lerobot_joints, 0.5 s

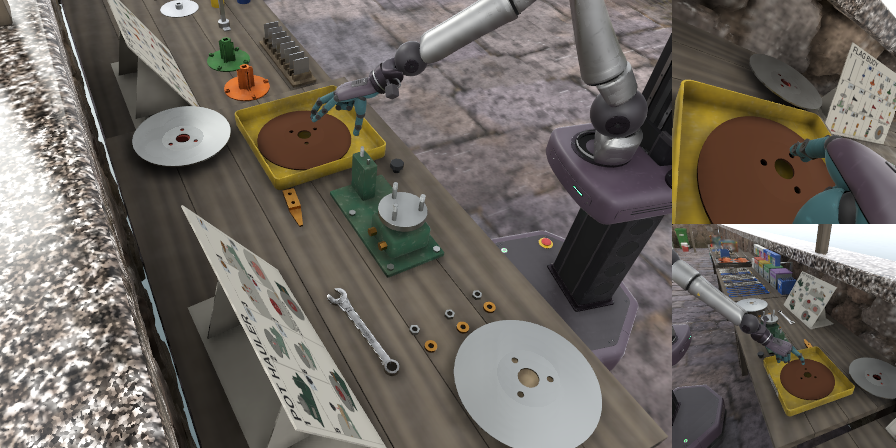R joints 33 35 13 93 -6 5 3, 649 -213 849, 21 2 -98, 91 -37 19, 96, tips 17 10 127, 21 119 118, 4 123 121, -10 40 61, -21 40 56. Torso joints 536. Base. Camera 916 858 1674, -16 -66 -73, -98 22 1
{"j1.pos": 33.3, "j2.pos": 34.8, "j3.pos": 13.4, "j4.pos": 93.0, "j5.pos": -5.6, "j6.pos": 5.1, "j7.pos": 3.1, "grip.pos": 100, "thumb_x.pos": 17.3, "thumb_y.pos": 9.9, "thumb_z.pos": 127.5, "index_x.pos": 21.4, "index_y.pos": 118.7, "index_z.pos": 118.2, "middle_x.pos": 4.1, "middle_y.pos": 123.0, "middle_z.pos": 121.0, "ring_x.pos": -9.6, "ring_y.pos": 39.8, "ring_z.pos": 60.7, "little_x.pos": -21.2, "little_y.pos": 40.4, "little_z.pos": 55.8, "t1.pos": 536.1, "forward.pos": 0.0, "left.pos": 0.0, "turn_left.pos": 0.0}

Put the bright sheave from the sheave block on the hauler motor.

{"j1.pos": 33.6, "j2.pos": 34.5, "j3.pos": 13.7, "j4.pos": 92.9, "j5.pos": -5.6, "j6.pos": 5.8, "j7.pos": 2.9, "grip.pos": 100, "thumb_x.pos": 17.5, "thumb_y.pos": 10.2, "thumb_z.pos": 127.5, "index_x.pos": 22.5, "index_y.pos": 120.0, "index_z.pos": 117.4, "middle_x.pos": 4.1, "middle_y.pos": 123.6, "middle_z.pos": 122.2, "ring_x.pos": -9.7, "ring_y.pos": 39.8, "ring_z.pos": 60.4, "little_x.pos": -20.9, "little_y.pos": 40.4, "little_z.pos": 55.8, "t1.pos": 536.2, "forward.pos": 0.0, "left.pos": 0.0, "turn_left.pos": 0.0}
